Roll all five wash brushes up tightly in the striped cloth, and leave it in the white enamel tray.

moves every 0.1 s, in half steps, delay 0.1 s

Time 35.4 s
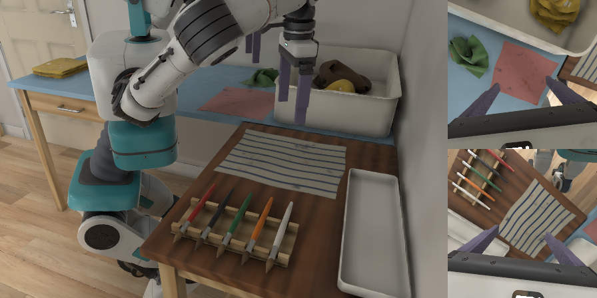C531 R544586432500600500489500599128e500527376 L531586557500600500510500401128e462530594

B500500422
B500500424
B500500427
B500500430
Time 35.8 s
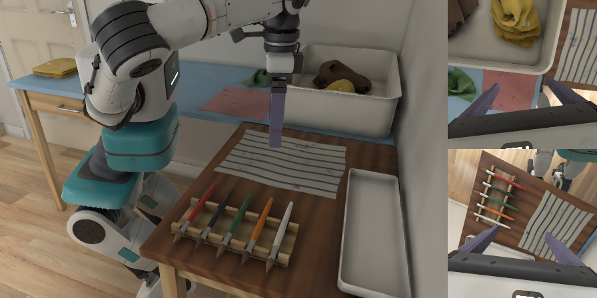C531 R530586407500600500513500599128e474527362 L547586531500600500486500401128e490530583

B500500435
B500500443
B500500451
L500500503 B500500460
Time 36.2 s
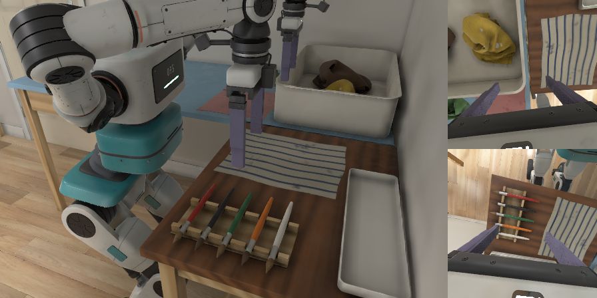C531 R515586390500600500532500595128e450527356 L555586508500600500468500405128e510530570

B500500470
R501500501 B500500480
hold
R501500501 L500500503
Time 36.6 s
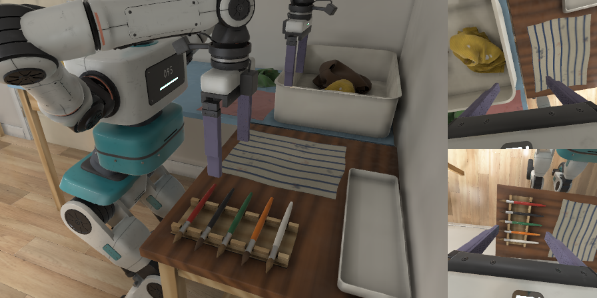C531 R508586383500600500540500592128e438527355 L557586498500600500460500408128e519530562

hold
hold
R500500500
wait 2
R501516499500522500460
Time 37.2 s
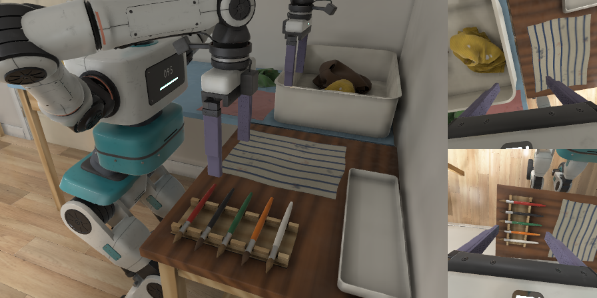C531 R508586384500600500539500592128e439527355 L557586499500600500460500408128e519530562

R503532497500546500460e505518488
R503544495500560500460
R505552493500570500500e507526483
R506554495500574500460e507524486
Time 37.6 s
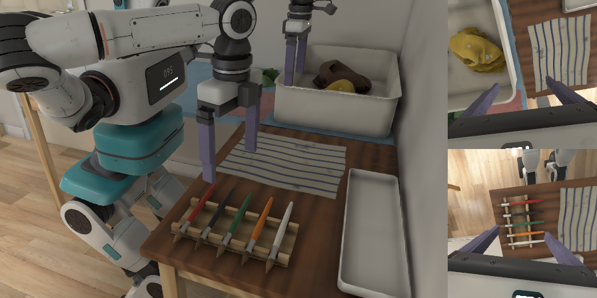C531 R508592383500600500564500577113e439529353 L557586498500600500460500408128e519530562

R506554495500574500460e508526485
R504552496500576500460e507522486
R504554496500576500460e507524486
R506554495500576500471e508526488
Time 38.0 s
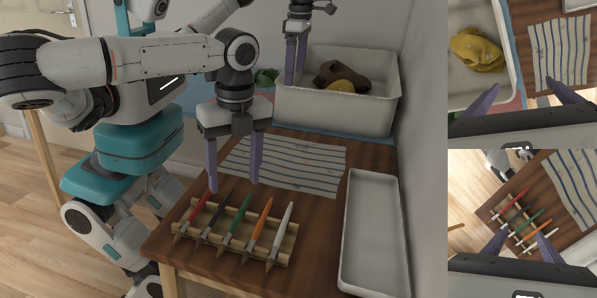C531 R510604382500600500596500529065e442535350 L557586498500600500460500408128e519530562

R503552495500572500500e508528488
R503544495500564500500e505528488
R504534496499550499500
R503518500499528499500
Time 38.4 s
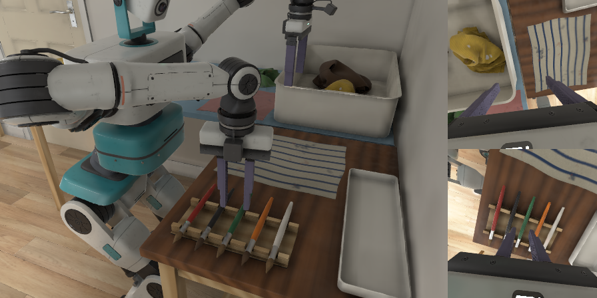C531 R510616381499600500597501476036e444541348 L557586498500600500460500408128e519530562

hold
R500500500
hold
R500502500
R500512500
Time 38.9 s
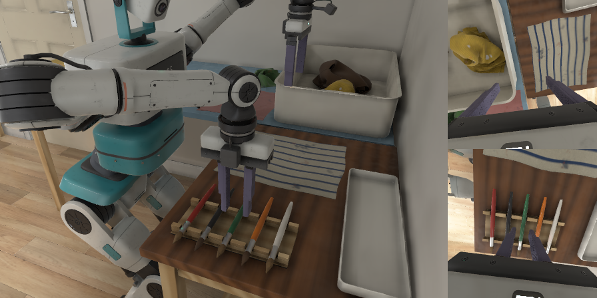C531 R511618381500600500593500464036e444541348 L557586498500600500460500408128e519530562

R500524500
R500530500
R500530500500502500500
R500526500
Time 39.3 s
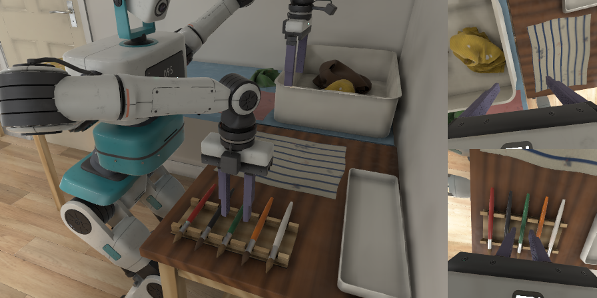C531 R511622381500600499593500464036e445543347 L557586498500600500460500408128e519530562

R500522500500500500464
R500514500
hold
hold
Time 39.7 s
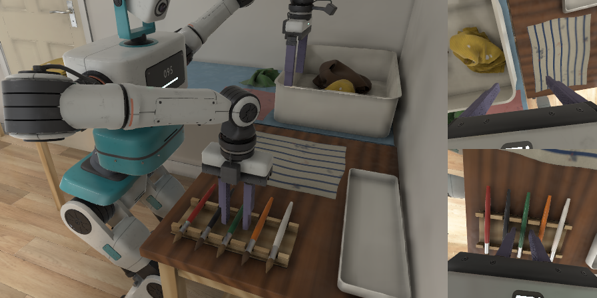C531 R511627381500600500593500464036e446545347 L557586498500600500460500408128e519530562

hold
hold
R500496500
R500476500
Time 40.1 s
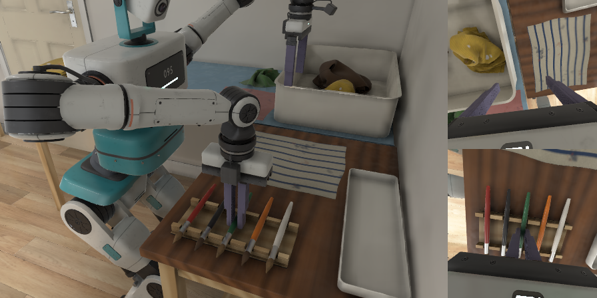C531 R511627381500600500593500464012e446545347 L557586498500600500460500408128e519530562

R502454506
R513444523
R527450546
R544470574
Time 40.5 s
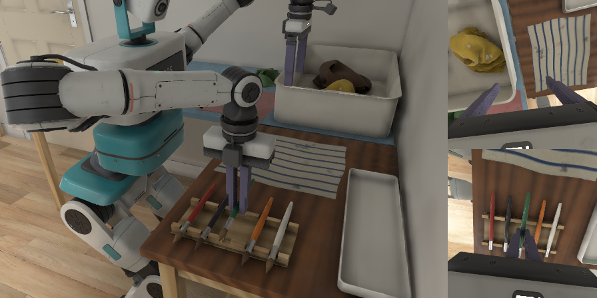C531 R513617384500600500593500464012e446542348 L557586498500600500460500408128e519530562

R556490594500502500500
R563500607
R565500610e586484571
R564500609e583488579
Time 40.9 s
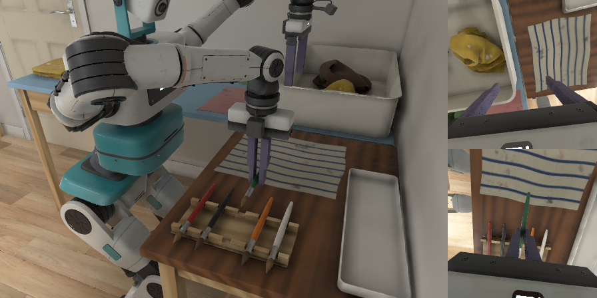C531 R525615406499600499593501463012e463537360 L557586498500600500460500408128e519530562

R565500610501502499500e577496584
R565502610e574504590
R564502609e566510593
R560502602
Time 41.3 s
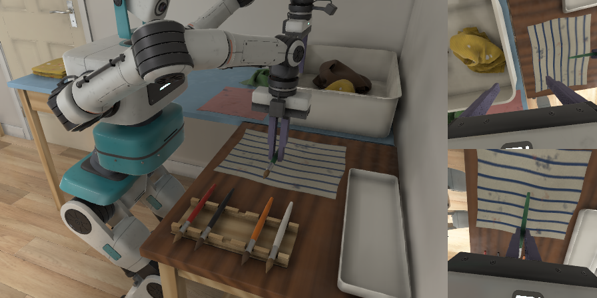C531 R538615430499600499593501462012e481536380 L557586498500600500460500408128e519530562

R554508591503502497500
R541530565
R527550540500500497500
R514554519
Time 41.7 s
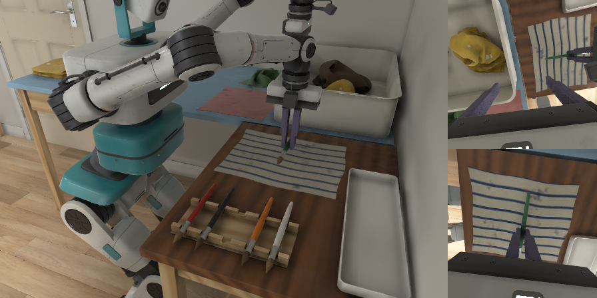C531 R548620448499600500592501461012e492541398 L557586499500600500460500408128e519530562

R505548509
R501536501
R500526500
R499514499
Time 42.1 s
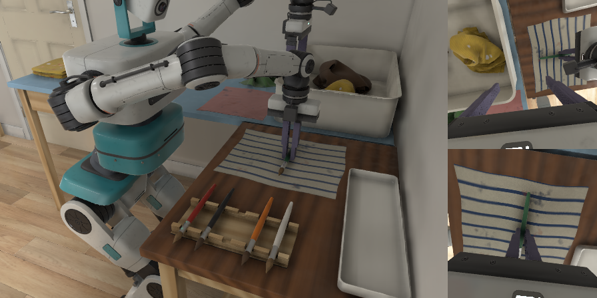C531 R549629450500600500592500462012e495546401 L557586498500600500460500408128e519530562

hold
hold
R501502499500500500510
R501502499500500500505
hold
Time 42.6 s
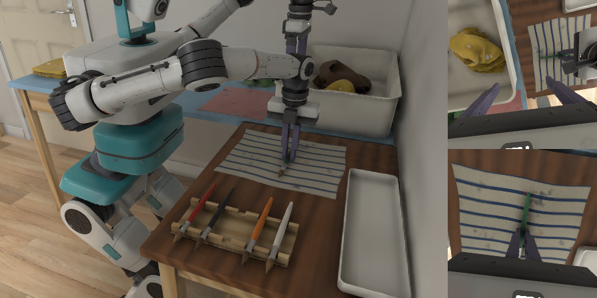C531 R549630450500600500592500462012e495547401 L557586499500600500460500408128e519530562

hold
hold
hold
R500498500500500500519
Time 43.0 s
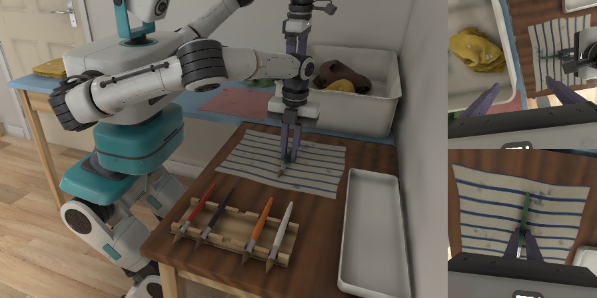C531 R549630450500600500592500462017e495547401 L557586498500600500460500408128e519530562

R500482500
R499460499
R492440491
R481432479e476458481
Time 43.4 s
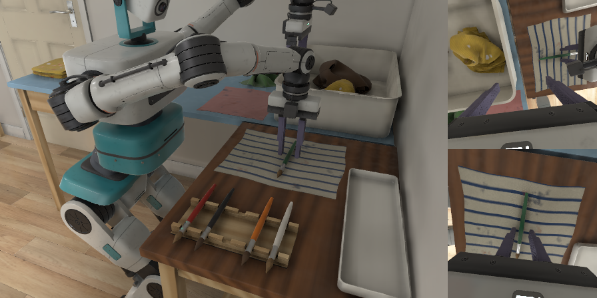C531 R549624450500600500592500462036e494545400 L557586499500600500460500408128e519530562

R456456453
R433484433
R420498421
R413504417
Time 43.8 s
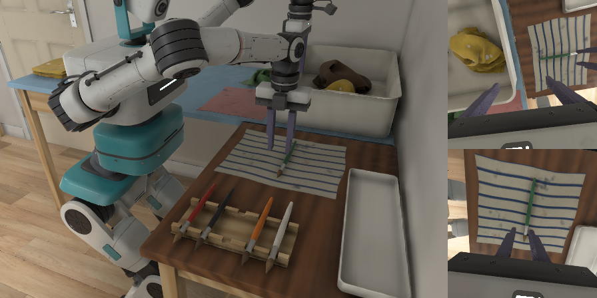C531 R538616438501600500592499462036e486537389 L557586498500600500460500408128e519530562

R412506415500498503500e428484412
R413504417
R413504417499498501500
R412504415
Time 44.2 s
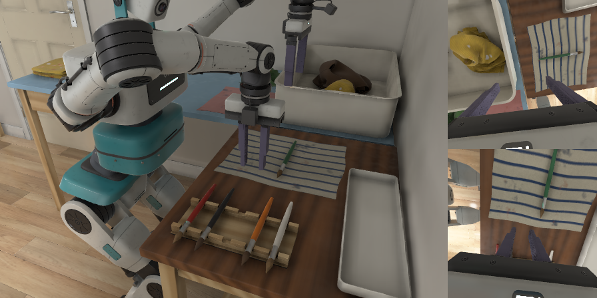C531 R520617419501600501593500463036e470533369 L557586498500600500460500408128e519530562

R412504415e404514430
R413504417e398522436
R414504418500498503500e393532442
R420504421
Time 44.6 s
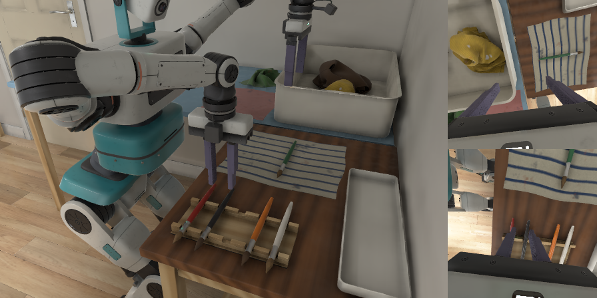C531 R501618401501600500593499463036e449537352 L557586499500600500460500408128e519530562

R439504439
R460504461
R480502480
hold
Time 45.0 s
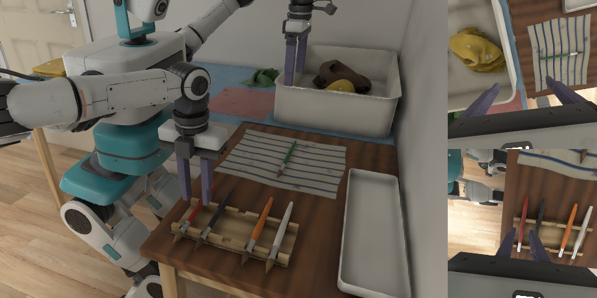C531 R489618390501600501593500464036e430545343 L557586498500600500460500408128e519530562

hold
hold
R499518499
R499536499
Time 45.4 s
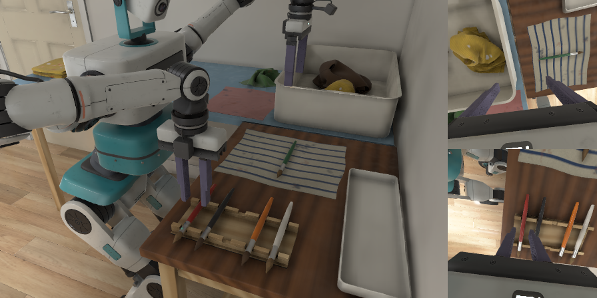C531 R489619389500600500593500464036e430546343 L557586498500600500460500408128e519530562

R499540499
R500534500500498500464e506522492
R500520500e505520493
hold
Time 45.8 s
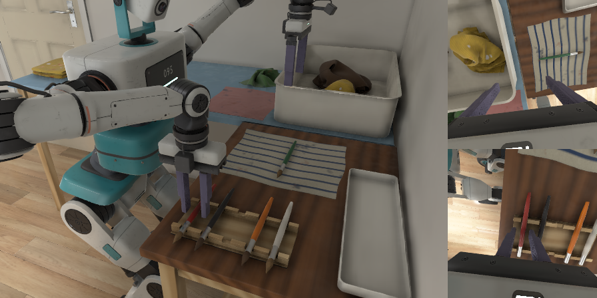C531 R489627389500600500593500465034e431549342 L557586498500600500460500408128e519530562

R500500500
R500500500
hold
R500496500
R500476500
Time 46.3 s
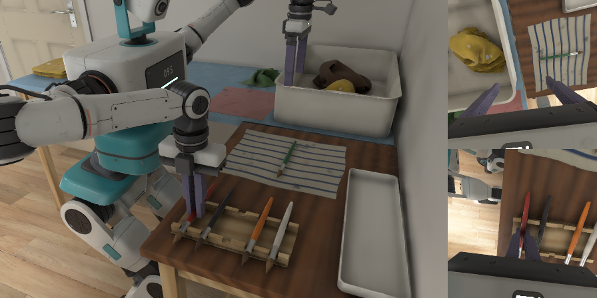C531 R489627389500600500593500465012e431551341 L557586498500600500460500408128e519530562

R505454503
R523448517
R545452535500502500500
R570472555e585448539
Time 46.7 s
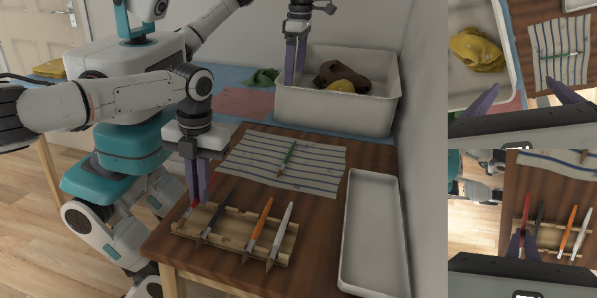C531 R492618391500600500593500464012e433547343 L557586498500600500460500408128e519530562

R589492571e606450553
R599500578
R601500581501502499500
R601502581
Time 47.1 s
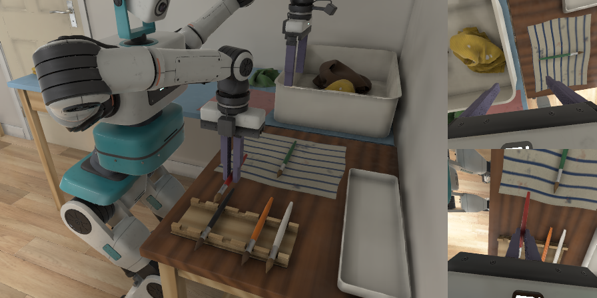C531 R511615408499600500593501463012e455537355 L557586498500600500460500408128e519530562

R603502580
R603500580500502497500e588502588
R603500580e581506594
R604500579
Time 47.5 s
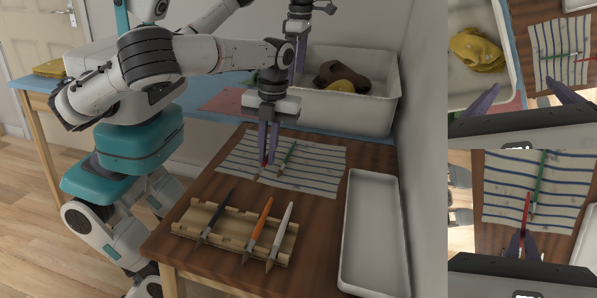C531 R533615426498600500592501462012e477537373 L557586498500600500460500408128e518530562

R600502577
R588510569
R572520554
R546540534500502497500
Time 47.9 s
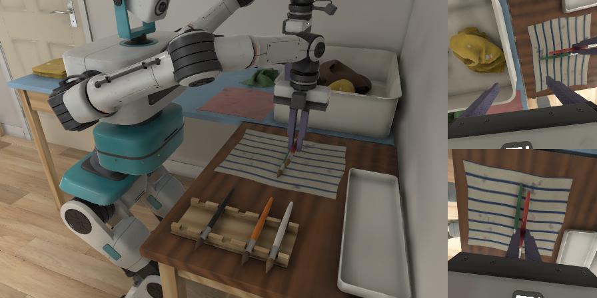C531 R553617443498600500592502462012e492543396 L557586499500600500460500408128e519530562

R522558518
R505554509
R496540504499500499510
R489522502499500499505
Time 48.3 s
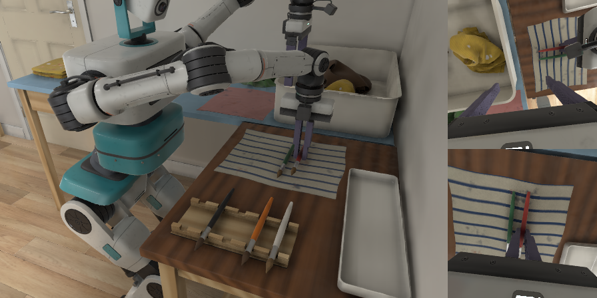C531 R557627447499600500592501461012e496550403 L557586498500600500460500408128e519530562

R487510503
R491502502
hold
hold
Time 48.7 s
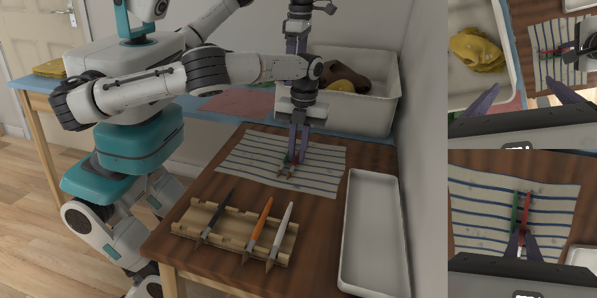C531 R554629448500600500592500461017e496550402 L557586498500600500460500408128e519530562

hold
hold
hold
R500480500500500500519
R499460499
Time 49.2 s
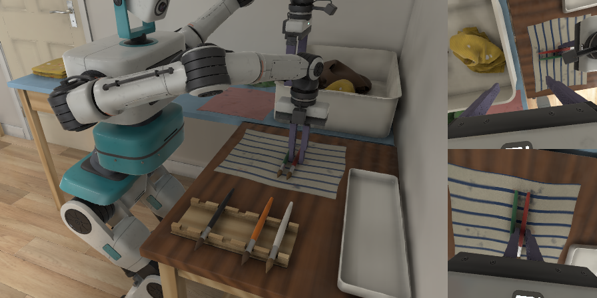C531 R554629448500600500592500461017e496550402 L557586498500600500460500408128e519530562

R494442490
R482438476
R460458452e467458444
R439486431e453462416
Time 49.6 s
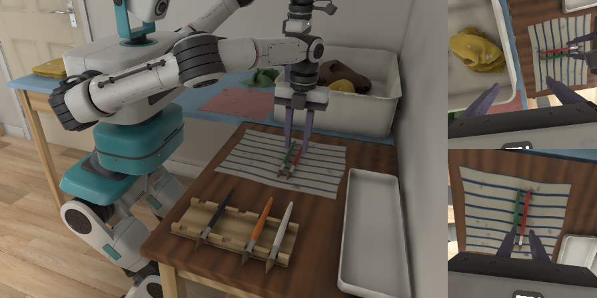C531 R552617444500600500592500461036e494545399 L557586499500600500460500408128e519530562

R426500419501498501500e444474403
R422504414e438482403
R420504413
R420504413
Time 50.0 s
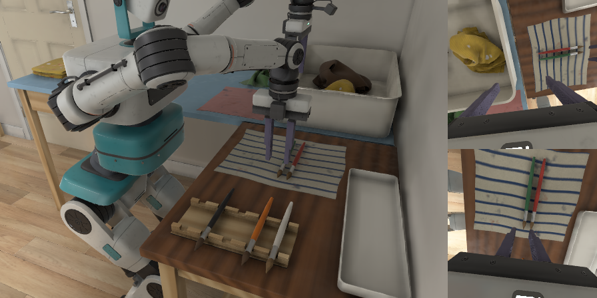C531 R536617426501600500592499462036e482538379 L557586498500600500460500408128e519530562

R422504412
R423504413499498501500
R420504413e412508434
R420506413e406514439
